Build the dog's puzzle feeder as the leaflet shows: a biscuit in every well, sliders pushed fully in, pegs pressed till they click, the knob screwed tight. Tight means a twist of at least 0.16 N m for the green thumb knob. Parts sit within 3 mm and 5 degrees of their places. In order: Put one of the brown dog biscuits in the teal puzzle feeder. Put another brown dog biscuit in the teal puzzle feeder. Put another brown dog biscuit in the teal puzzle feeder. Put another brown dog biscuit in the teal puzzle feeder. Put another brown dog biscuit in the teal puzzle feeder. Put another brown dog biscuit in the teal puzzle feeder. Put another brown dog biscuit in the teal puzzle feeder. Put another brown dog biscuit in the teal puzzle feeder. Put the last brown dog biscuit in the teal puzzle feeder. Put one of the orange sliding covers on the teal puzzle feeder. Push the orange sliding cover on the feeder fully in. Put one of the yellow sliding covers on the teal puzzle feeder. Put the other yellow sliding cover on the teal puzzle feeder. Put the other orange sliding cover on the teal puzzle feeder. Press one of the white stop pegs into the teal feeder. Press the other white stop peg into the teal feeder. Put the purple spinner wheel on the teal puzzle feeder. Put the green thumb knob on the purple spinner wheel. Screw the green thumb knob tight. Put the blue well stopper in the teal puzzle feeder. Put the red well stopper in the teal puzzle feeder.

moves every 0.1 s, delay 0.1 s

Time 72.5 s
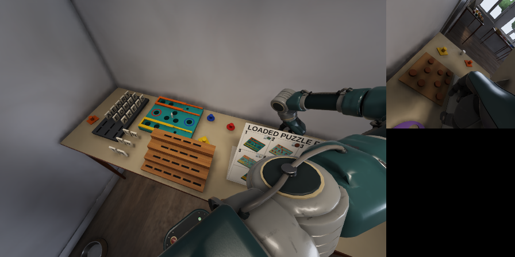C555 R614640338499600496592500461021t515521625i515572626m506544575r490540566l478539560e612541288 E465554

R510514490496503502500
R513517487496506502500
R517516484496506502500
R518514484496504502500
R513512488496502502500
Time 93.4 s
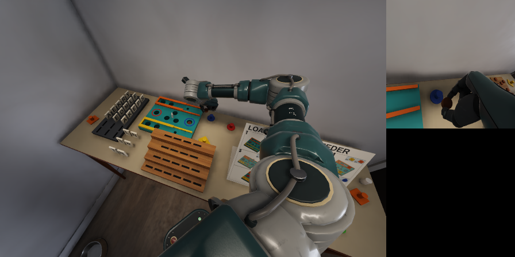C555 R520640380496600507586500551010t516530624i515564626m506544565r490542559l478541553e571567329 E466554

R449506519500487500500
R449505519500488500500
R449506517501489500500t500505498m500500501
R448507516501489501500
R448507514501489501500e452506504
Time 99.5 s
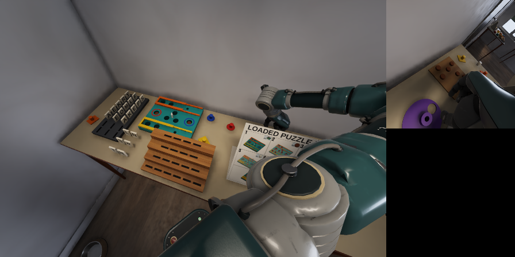C555 R601639347500600500599500488019t515523624i515571625m506543574r490540566l478539560e610542291 E466554

R547508474498518500500
R546510473498518501500
R545511472498518501500e503501493
R544512471498518501500e502503496
R544512471498518501500
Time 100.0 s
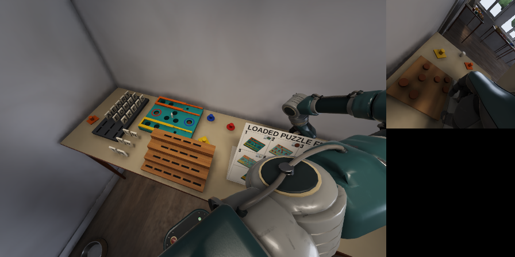C555 R627644332497600496590501456019t515523624i515571625m506543574r490540566l478539560e612539285 E466554

R542511472498516501500
R537511475498513501500
R527511482499509500500
R515510489500505500500
R506505495
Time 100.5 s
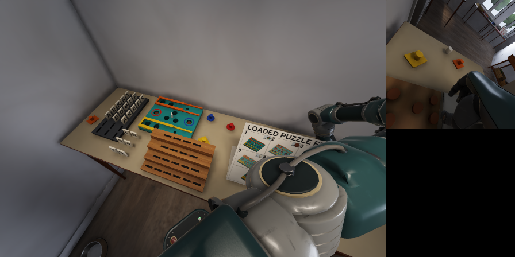C555 R648651319494600494575501434019t515523624i515571625m506543574r490540566l478539560e612540286 E466554

R501500498500501499500
hold
hold
hold
hold
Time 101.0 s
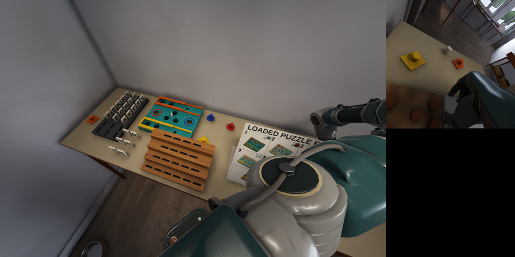C555 R650652318494600494573500432019t515523624i515571625m506543574r490540566l478539560e612541287 E466554

R498500500
hold
hold
R498499499
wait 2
R500505501
R501510502499500500500
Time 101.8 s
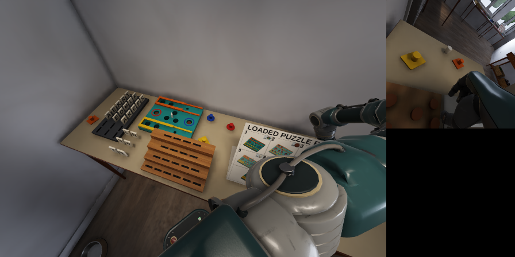C555 R649653318494600494573500432019t515523624i515571625m506543574r490540566l478539560e612541287 E465554

R501515503
R502517503
R501516502
R500513501
R500511500
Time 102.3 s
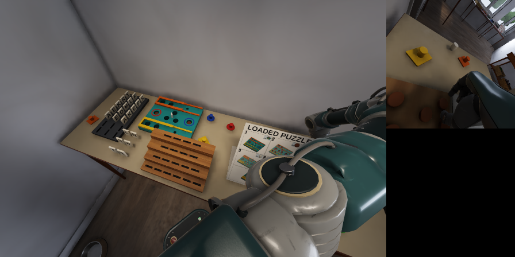C555 R651661319494600493573500432019t515523624i515571625m506543574r490540566l478539560e609547294 E466554

R499509499
R499505499
hold
hold
Rt500502500i500498500
Rt500504500i500496500
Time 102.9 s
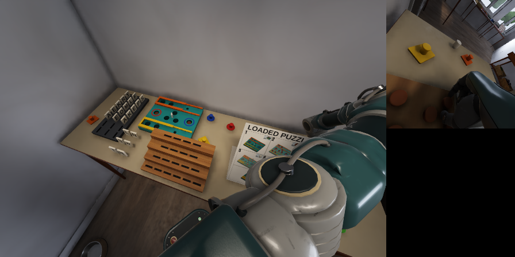C555 R651665320494600493573500432019t515523624i515571625m506543574r490540566l478539560e607550298 E466554

Ri500496500
Rt500503500i500495500
Rt500503500i500495500
Ri500495500
Rt500503500i501495500
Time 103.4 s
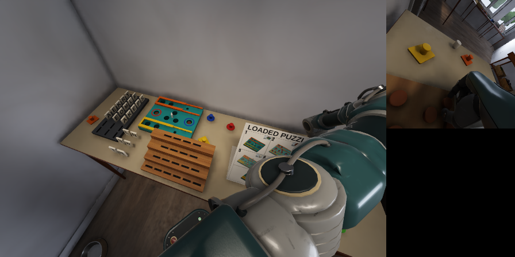C555 R651665320494600493573500432012t515528624i515566625m506543574r490540566l478539560e607550298 E466554

Rt500499500i500499500
Rt500504499i501495498m500500499l501500499
Rt500508498i501491497m500500497r500500497l501500497
Rt501511497i502489497
Ri501491497m500500497r500500497l501500497
Rt501511497i501491497m500500497r500500497l501500497
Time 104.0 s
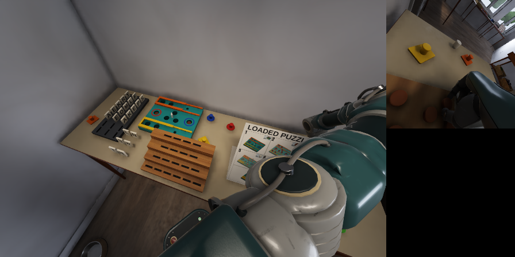C555 R651665320494600493573500432009t515529624i515563625m507543572r490540563l479539557e607550298 E466554

Rm500500497
Rm500500497r500500497l500500498
Rm500500497r500500497l500500498
hold
Rm500500497r499501498l500501498
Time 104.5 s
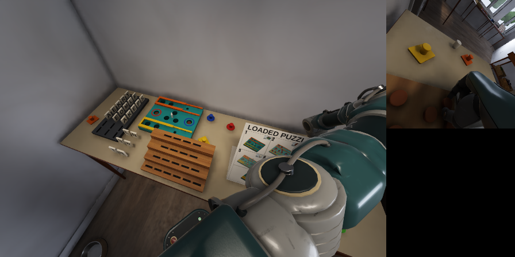C555 R651665320494600493573500432009t515529624i515563625m507544567r491540559l479539553e607550298 E466554

hold
hold
R497491499t501508498i501492498m500501498r500501499l500501499
R495481499t501507499
R490470499500502500500t501506499i501494499r500501499l500501499
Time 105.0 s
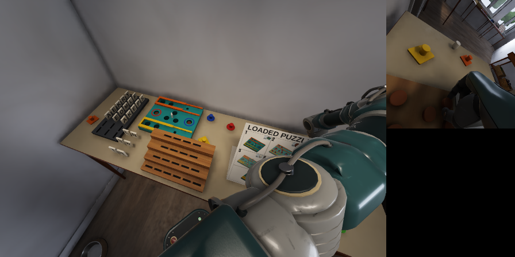C555 R651662319494600493573500432009t515529624i515563625m507544564r490541557l479540551e608549296 E466554

R484464501500504500500r500502499l500501500
R476465504500505501500t501505499m500500501r500501500
R468471508500506501500i501494499l500500501
R459480512500505500500t500505499m500500502r500500501
R452488516500503500500i500495499r500500501
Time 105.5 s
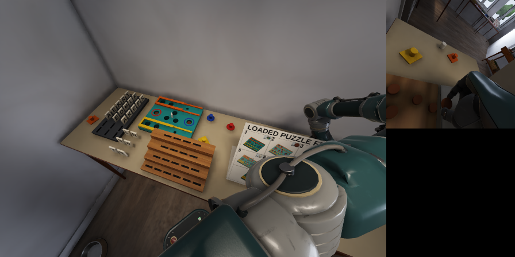C555 R641647322493600494568500427010t516529624i515563625m507544564r490543557l478541551e612539286 E466554

R448494518500498501500l501500501
R447497519500492501500r500500501
R448499518499488500500
R449501518499486500500m500500501
R449502519500485500500
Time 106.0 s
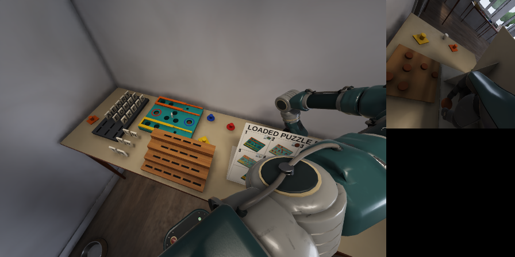C555 R612643332494600493576500435010t516529624i515563626m507544565r490542558l479541553e611541290 E465554

R449502519500485500500
R449503518500485500500
R449504518500484501500
R449504519501484501500
R449503518501484500500
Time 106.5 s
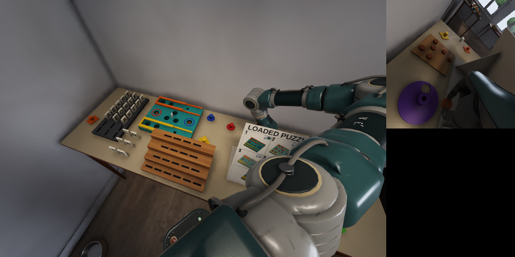C555 R585645342496600491592500460010t516529624i515563626m507544566r490543558l479541553e605549301 E466554

R449503518500485500500
R450504517500485500500
R450504517500485500500e473517526
R450503517500486500500
R449503518501487500500
